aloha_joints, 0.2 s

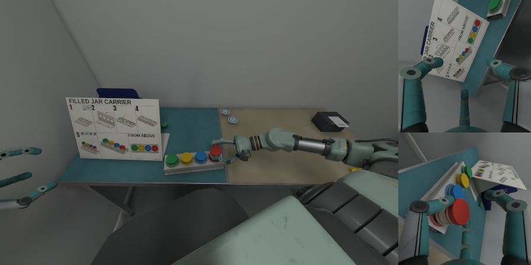R joints -10 78 -17 123 140 -28 -17, 389 -245 104, 45 80 -39, 80 -17 57, 65, tips 0 -31 145, 44 25 147, -32 23 149. L joints 57 94 -51 137 102 -44 78, 418 285 266, 62 -53 -57, -78 -48 -41, 90, tips 0 53 147, 46 -27 146, -46 -27 147. Torso joints 348. Base. Head -24 46. Camera 97 -33 584, 63 -28 -72, -41 -91 0
[0.988, 1.639, -0.887, 2.397, 1.774, -0.761, 1.359, 0.63, 0.000, 0.053, 0.147, 0.046, -0.027, 0.146, -0.046, -0.027, 0.147, -0.175, 1.362, -0.295, 2.141, 2.435, -0.483, -0.304, 0.46, 0.000, -0.031, 0.145, 0.044, 0.025, 0.147, -0.032, 0.023, 0.149, 0.348, 0.000, 0.000, 0.000, -0.420, 0.801]

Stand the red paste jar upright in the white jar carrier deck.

[0.988, 1.640, -0.887, 2.397, 1.775, -0.760, 1.359, 0.63, 0.000, 0.053, 0.147, 0.046, -0.027, 0.146, -0.045, -0.027, 0.147, -0.193, 1.344, -0.282, 2.132, 2.440, -0.489, -0.329, 0.35, 0.000, -0.024, 0.143, 0.044, 0.025, 0.147, -0.024, 0.014, 0.147, 0.348, 0.000, 0.000, 0.000, -0.419, 0.801]
